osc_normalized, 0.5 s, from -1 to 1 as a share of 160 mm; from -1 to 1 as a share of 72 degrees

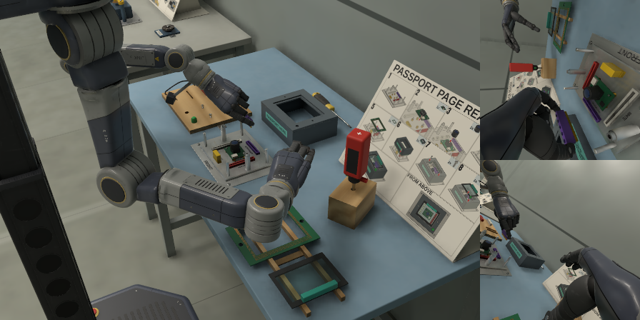R 422 -311 148, 48 47 -74, 53 52 67, 96, tips 15 -12 123, 21 106 124, 4 106 125, -13 107 122, -28 104 102. L 476 30 103, 67 0 -74, 0 100 0, 39, tips 15 -10 124, 14 -83 125, 6 -45 63, -10 -42 56, -22 -42 51. Base. Camera -24 -1082 845, 32 74 -59, 90 -43 -6

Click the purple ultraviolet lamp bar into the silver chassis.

[0.000, -0.003, -0.001, 0.000, 0.000, 0.000, -1.00, 0.000, 0.000, 0.000, 0.000, 0.000, 0.000, 0.000, 0.000, 0.000, 0.000, 0.000, 0.000, 0.000, 0.000, 0.000, 0.015, -0.166, -0.307, 0.000, 0.000, 0.000, 0.51, 0.000, 0.000, 0.000, 0.000, 0.000, 0.000, 0.000, 0.000, 0.000, 0.000, 0.000, 0.000, 0.000, 0.000, 0.000, 0.000, 0.000, 0.000]
